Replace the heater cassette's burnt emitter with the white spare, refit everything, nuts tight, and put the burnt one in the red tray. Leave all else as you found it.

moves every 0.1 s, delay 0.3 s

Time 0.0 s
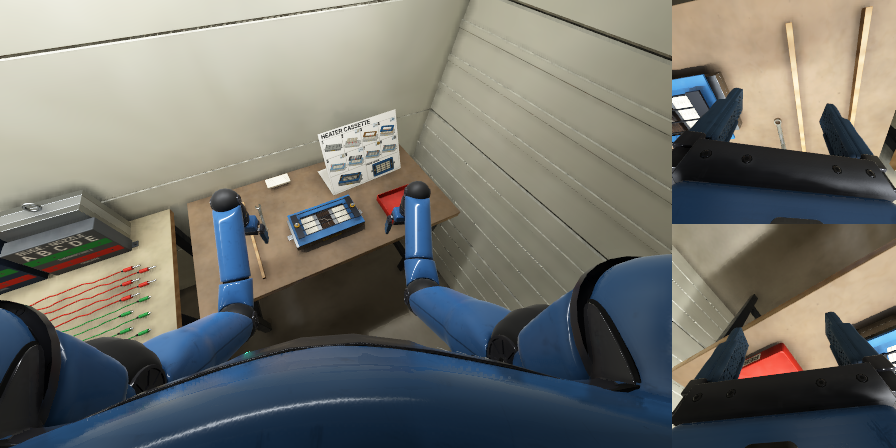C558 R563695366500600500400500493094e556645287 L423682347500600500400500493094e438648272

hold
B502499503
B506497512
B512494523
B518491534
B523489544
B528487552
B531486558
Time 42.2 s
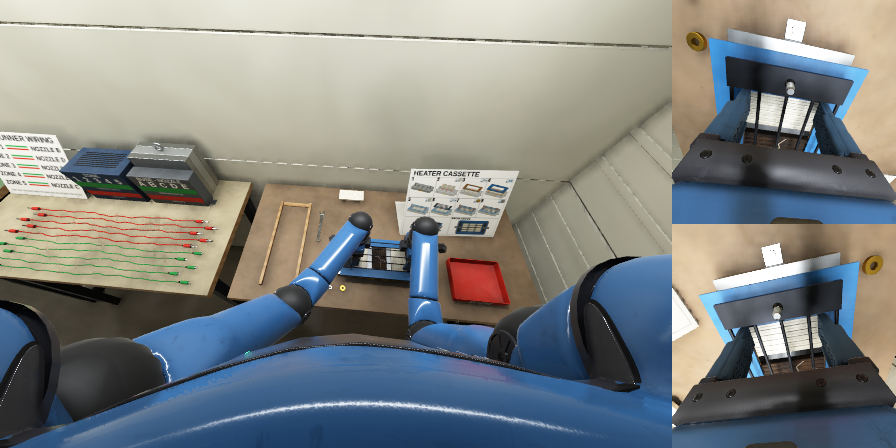C558 R569708341500600500490500400077e554652262 L519708346500600500509500600076e472640281

hold
hold
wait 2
R500492499 L500492500
R500484499 L500484500
R500479500 L500479500
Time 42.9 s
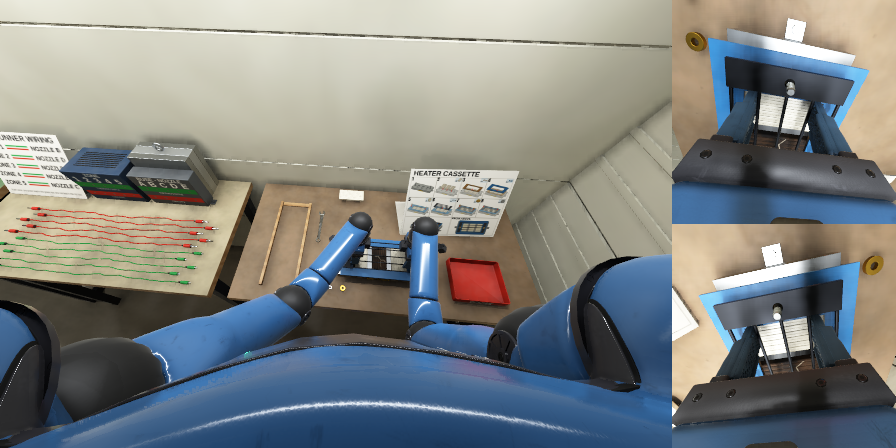C558 R569708341500600500490500400062e554652262 L519708345500600500509500600062e472640281

R498480500 L497480500
R486485500 L486484500
R473490499 L473490500500500500500
R460495498 L460495499
R451498498 L451498498
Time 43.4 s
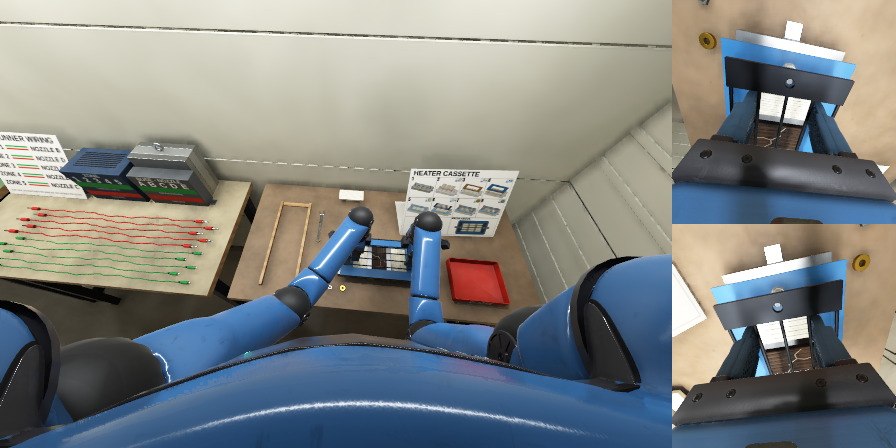C558 R567700341500600500490500400062e554652263 L518700345500600500509500600062e471640280

R448499497 L448499498500501501500
R448500497 L448499499
R449500498501500501500 L449500499
R449499498 L449500499
R449499498500500501500 L449500498
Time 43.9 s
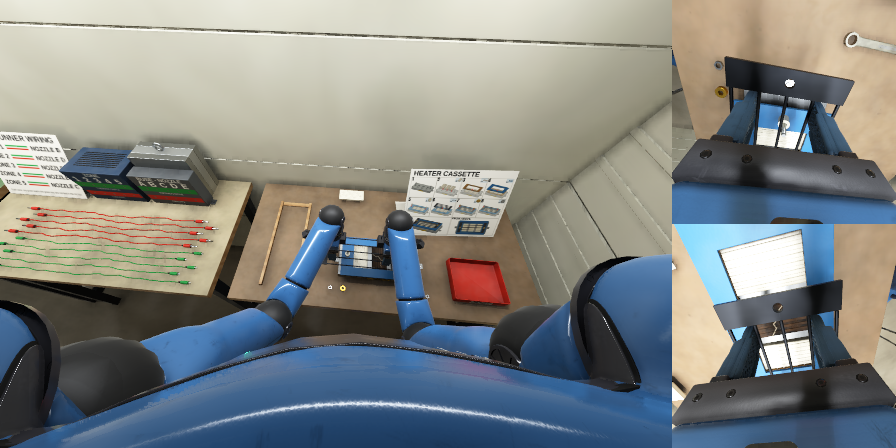C558 R544698340501600499489500401062e552652262 L494698345501600500511500599062e460646274

R449499499 L448500499499500501500
R448499499 L448500499
R448499498501500501500 L448500499
R448499498 L448499498500500502500
R448499498501500501500 L448499498500500502500
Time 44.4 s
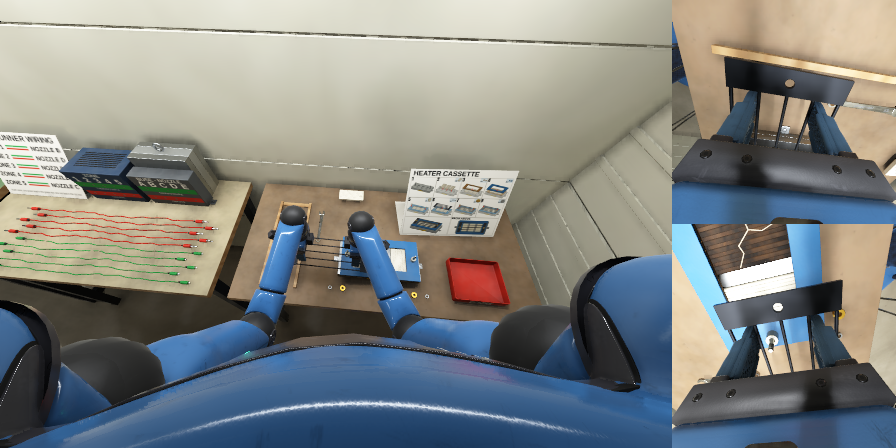C558 R515698339501600499488499401062e546651266 L466698345502600500511500599062e450649267

R449499498 L449500499
R449500498 L449501499
R450506499501500501500 L450507499499500502500
R454515499 L456515499
R466529499 L468529499
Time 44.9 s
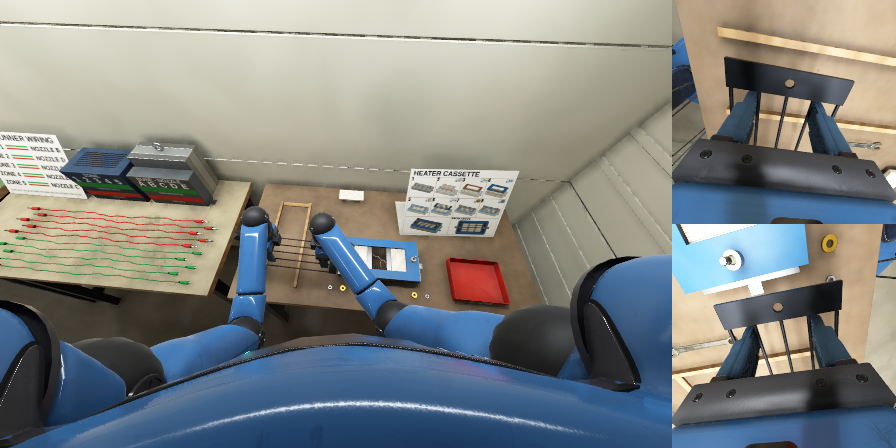C558 R487699338501600500488500401062e535648274 L437698344501600500512499599062e443650265

R479540499 L481539500
R490539499 L492539500
R497532500 L499531500500500500500
R500522500501500501500 L502521500
R500512500501500501515 L502512500500500500515
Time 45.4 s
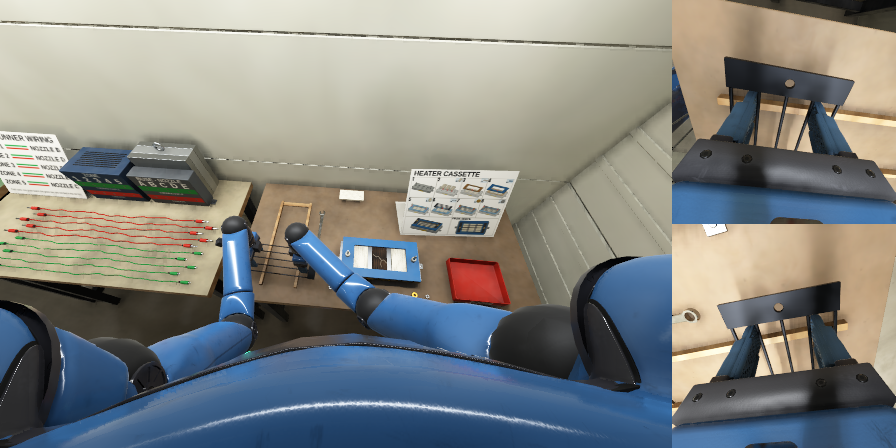C558 R469713337501600499487500401062e524643280 L419713344500600500513500599062e439650266

hold
R500505500 L501503499
hold
R500502500500500500500
hold
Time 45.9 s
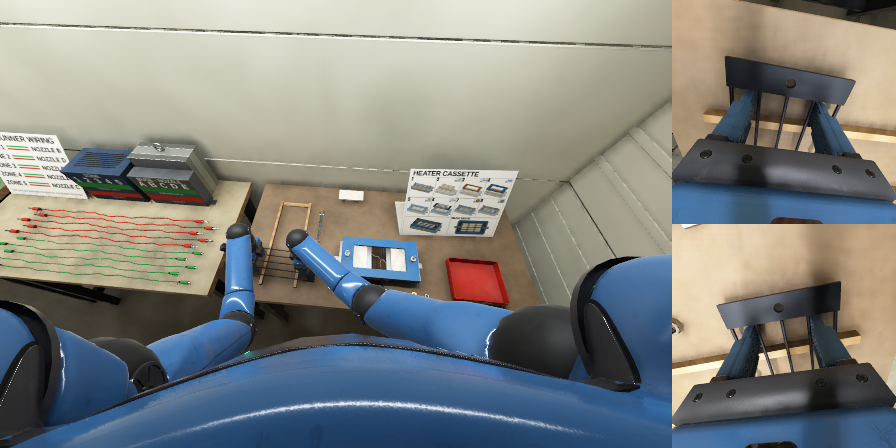C558 R468721338500600500487500401064e521641283 L418721344500600500513500599074e438649268

R500499500
hold
hold
hold
R500500500
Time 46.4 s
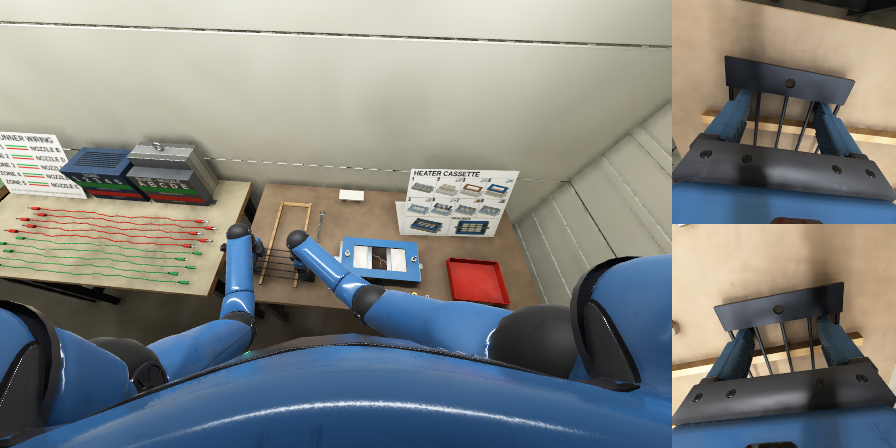C558 R468722337500600500487500401077e522642282 L419722344500600500513500599077e438649268

R500498500 L500498500
R500487500 L500489500
R501474499 L501478499
R503461499 L502467500
R508455500500501500460 L504460500500499500460
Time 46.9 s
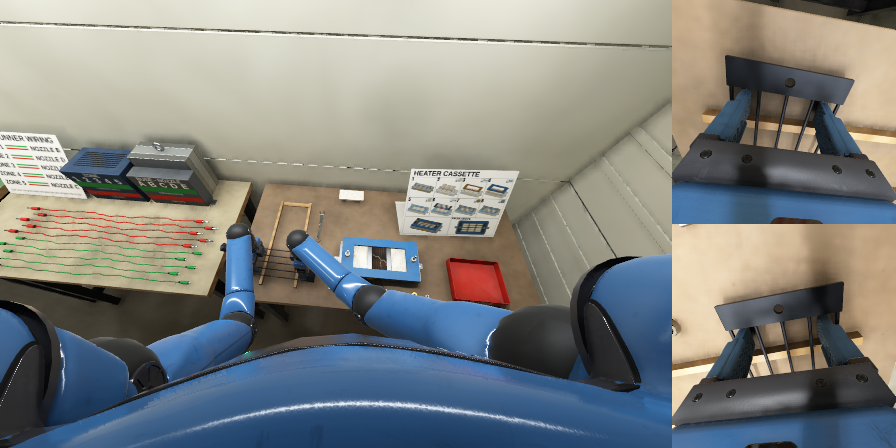C558 R468721337500600500487500401077e522642282 L419721344500600500513500599077e438649267

R522459501500506500460 L513460500500494500460
R535469501499512500460 L525465500500488500460
R546483501499516500464 L536477501500484500500
R551493501500518499500 L543488501499481500500
R553498501500519499500 L546495501499480499470
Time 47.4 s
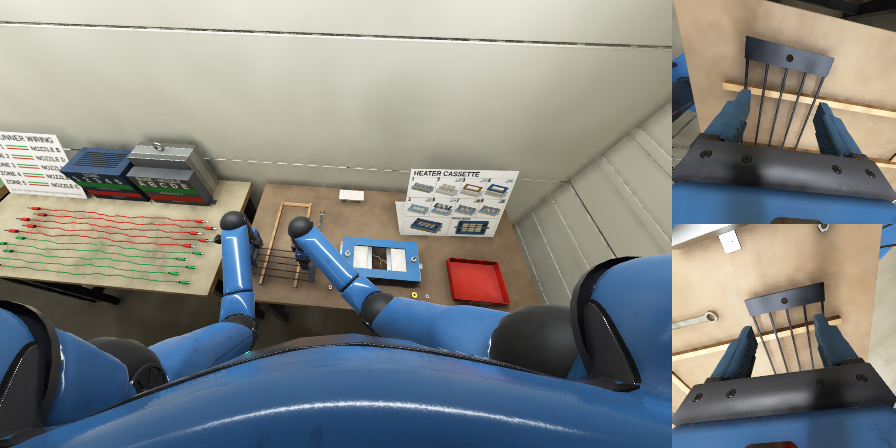C558 R475700338500600501481500402063e527645278 L423702344500600501506499600077e440650266

R553500501500520500500 L546498502500479499500
R553501501499522499500 L546500501500477499500
R552500501499523499500 L546500501500476500500
R552500501500523499500 L546500501500476500500
R552500501500524499500 L546500501500475499500
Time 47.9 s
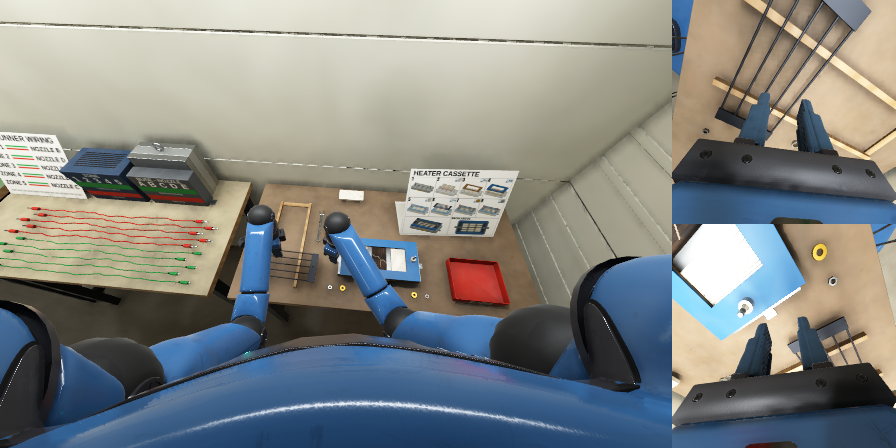C558 R503697338499600500448500415034e540650270 L446697345500600500469500595034e444650265

R552500501500524500500 L546500501500475499500
R553500502500524500500 L546499502500475499500
R553500502500523499500 L546499502500476499500
R552500501500523499500 L545500501500476499500
R552500501500522499500 L545500501500477500500
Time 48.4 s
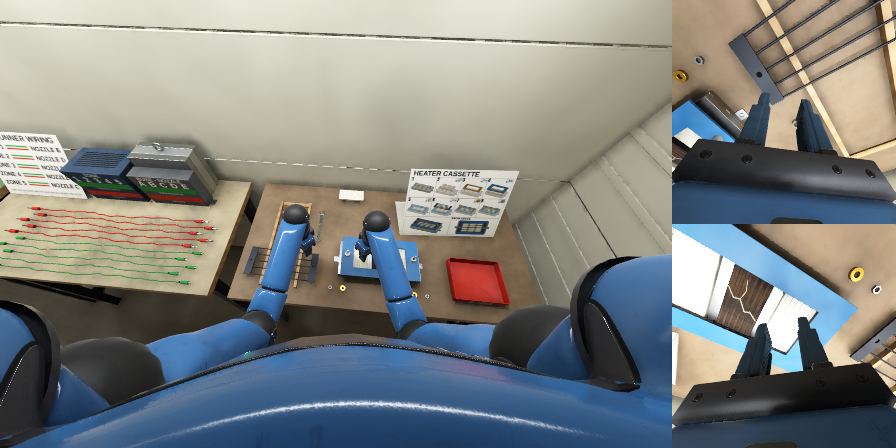C558 R531697339499600500416499446034e549652263 L472697345500600500429500571034e451649268

R552500502500521499500 L546499501500478500500
R552500502500520499500 L546499501500479499500
R551500502500518499500 L543500501500480499500
R542505502500516499500 L535505501500483500500
R530511501500514499500 L524510501500486500500
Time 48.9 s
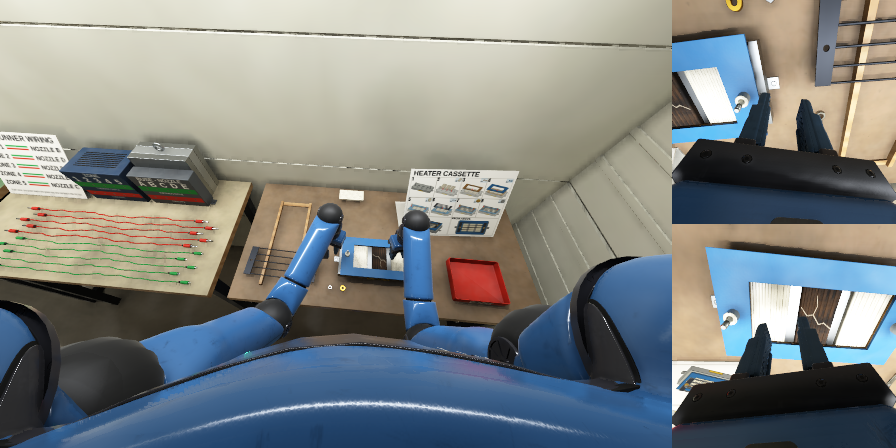C558 R560697340499600500401499486034e553652261 L497697346499600500406500534034e460646274

R515517501500508499500 L511516500500491499500
R504521501 L502521500
R500521500 L499522500
R499519499500500499475 L499519500501501500475
R500512500 L500512500
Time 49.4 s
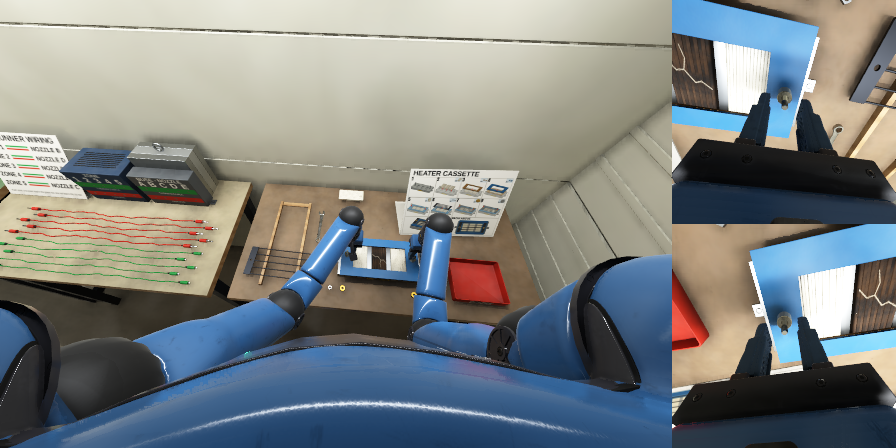C558 R576703340500600500400500509034e555652264 L511703346500600500400500509034e467642279

L501504500500500500500
hold
hold
hold
hold
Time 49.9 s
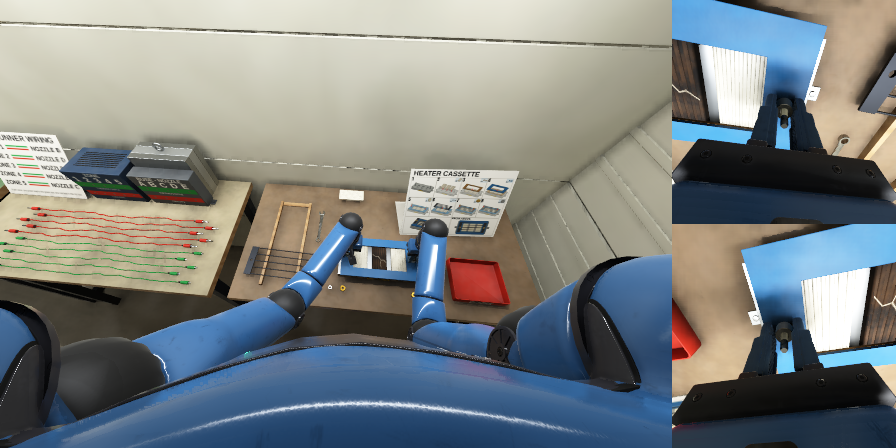C558 R577710340500600499400501509019e555652263 L511710346500600500400500509019e468642279

hold
hold
R500492499 L500492500
R500484499 L500484500
R499481500 L500481499
R500481500 L500480499
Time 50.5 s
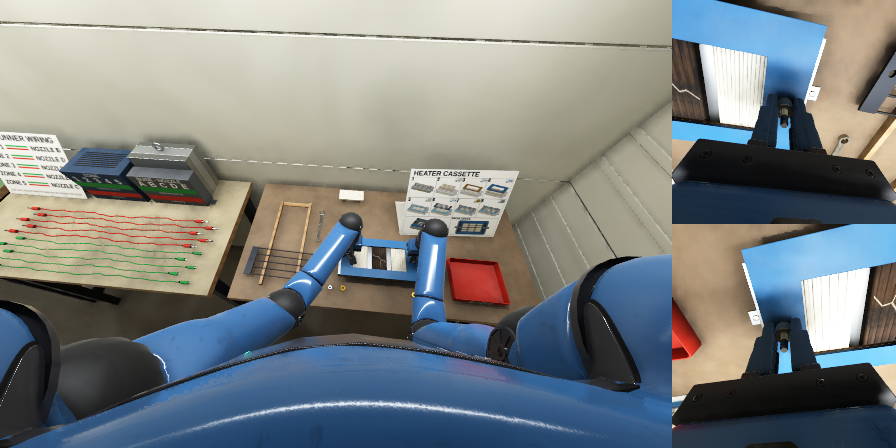C558 R577710340501600500400501509019e556652263 L511710346500600500400500509019e468642280

R500480500 L500480500
R499482498 L500482498
R494489487 L503490486
R489497474 L506498472
R483503462 L509503459
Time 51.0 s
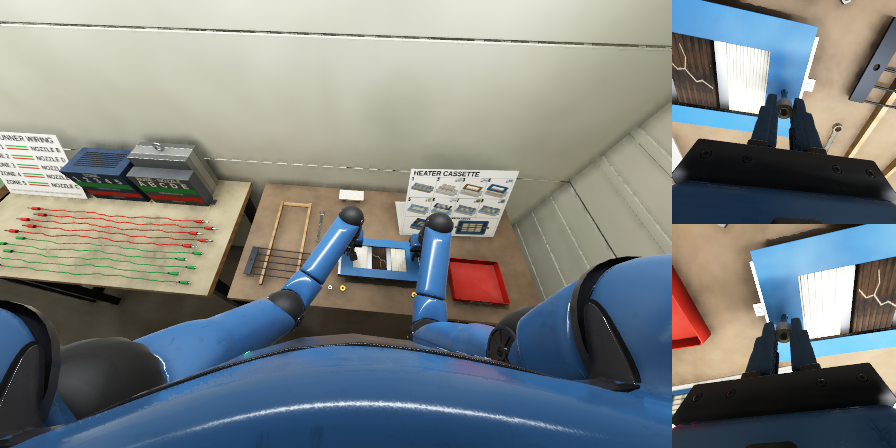C558 R577700340501600500400501509019e556652264 L511700346500600500400500510019e468642279

R480507454 L511506452
R480513454 L511513451
R482520458 L510521456
R486532469500500501500 L508533468
R491542481 L505541480
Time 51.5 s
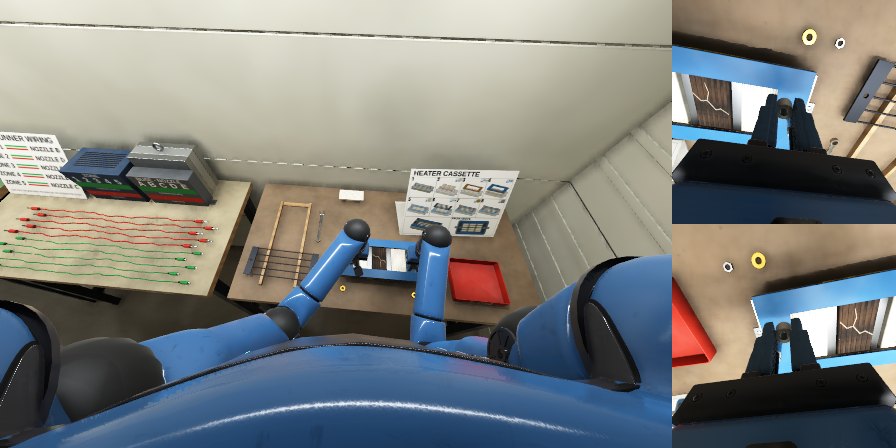C558 R570699325501600500400501509019e551653248 L515698330500600500400500509019e465647268

R496542492 L503541490
R499534498 L501534497500500499500
R500521500 L500521500
R500510500501500500515 L499510500500500499515
L500503500
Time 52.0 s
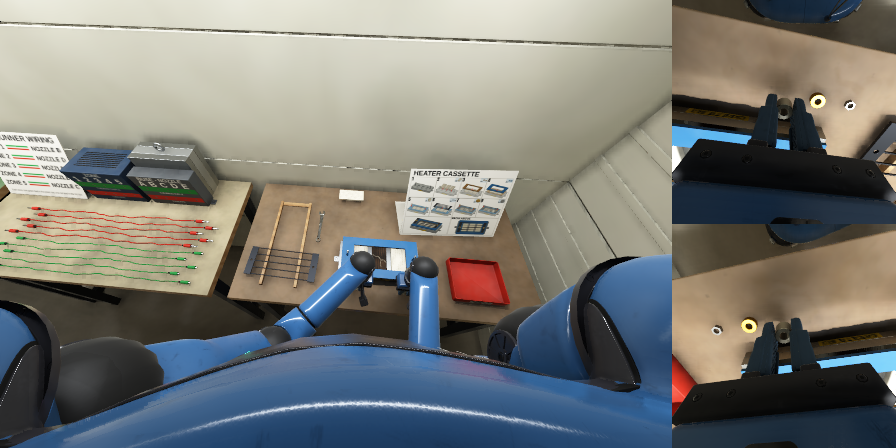C558 R563717310500600500400500509019e549651232 L518716314499600500400499509019e462650260

R499500499 L500501499
hold
hold
hold
hold
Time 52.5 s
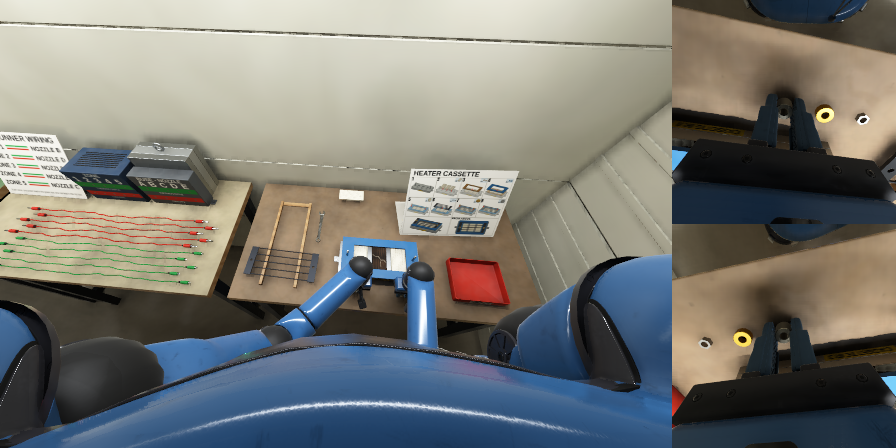C558 R563723310500600500400500509023e549651233 L518723314500600500400500509019e462650260

hold
R500486500 L500486500
R501471501500500500528 L500471501500500500528
R503460506 L498459507
R506456514 L496455516
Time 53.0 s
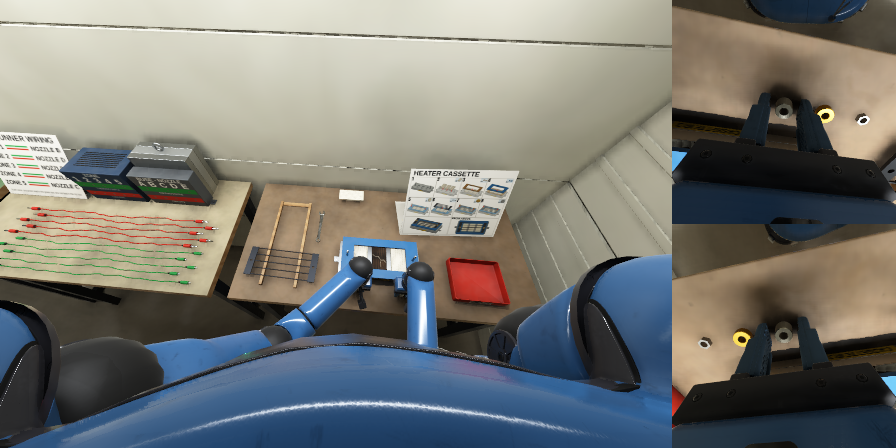C558 R563723310500600500400500509034e549651232 L518723314500600500400500509034e462650259

R512462528 L493462531
R518473541 L490473543500500501500
R521483548 L489483550
R522491548 L489490552
R518499540 L490498543
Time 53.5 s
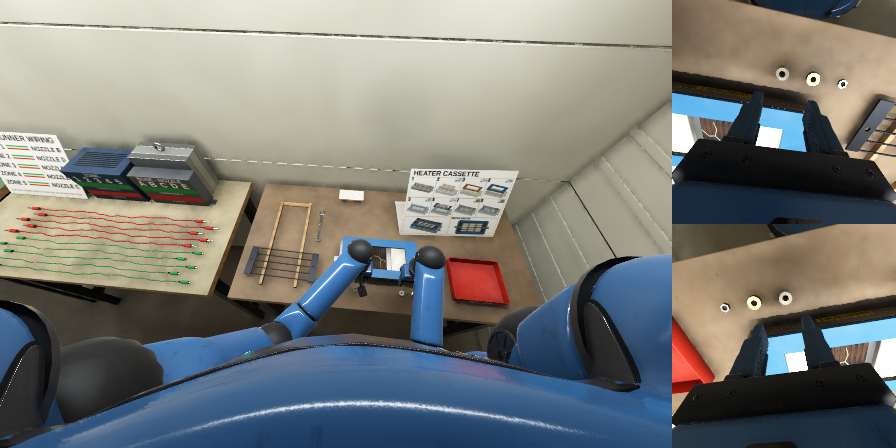C558 R566703317500600501400500509049e550652239 L517703322501600500400501510056e463649263

R513505529 L492506531
R507515514 L495516515
R502523503 L499523503
R499527498 L500526498
R499525498 L500525499
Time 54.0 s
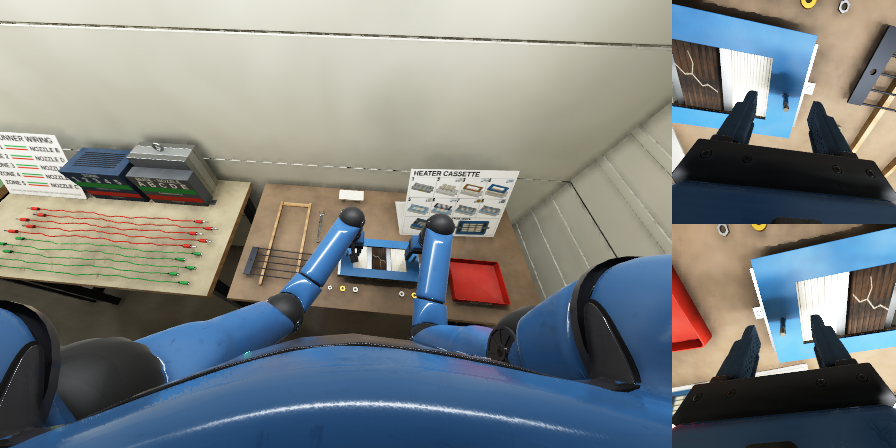C558 R576700339500600500400500509062e555652262 L511700345500600499400500510062e467642277

R500517500 L500517500
R500508501 L500507501
hold
L500500499
R500499499500500500476 L500500499500500500476
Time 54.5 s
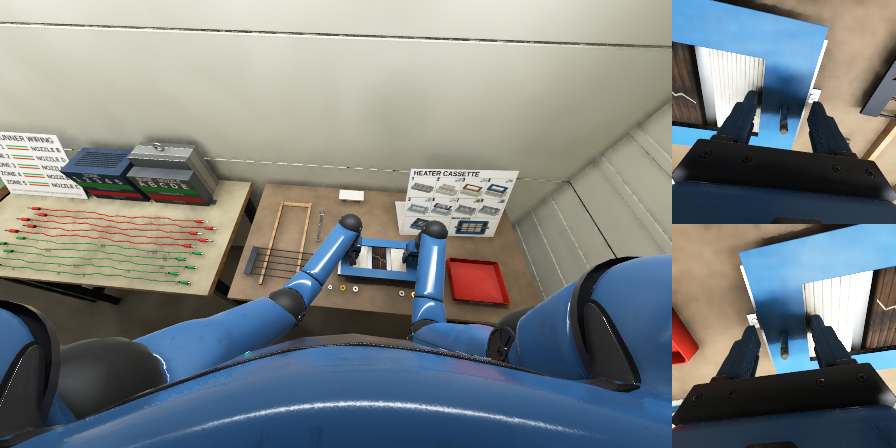C558 R577712340500600500400500509062e556652263 L511712346500600500400500510062e468642280

hold
L500499500
hold
hold
hold
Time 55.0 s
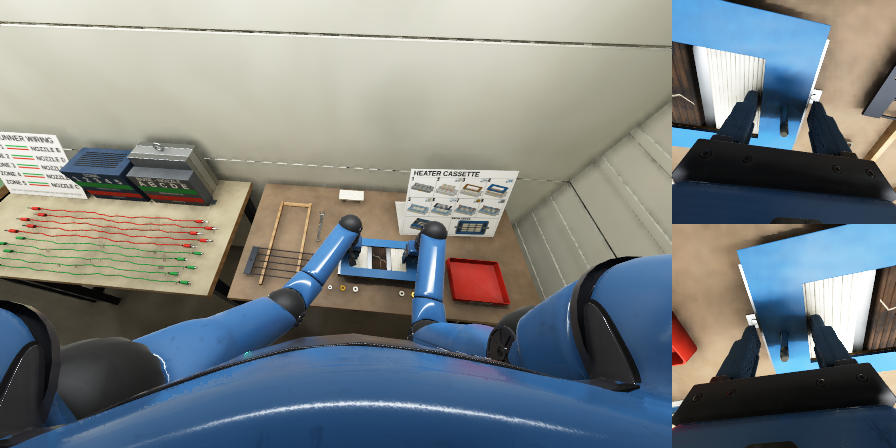C558 R577713340500600500400500509056e556652263 L511713346500600500400500510055e468642280

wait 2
R502491500 L498490500
R502482500 L498481500
R502476500 L499477500
R502475499 L498476499
R501475499 L498475499
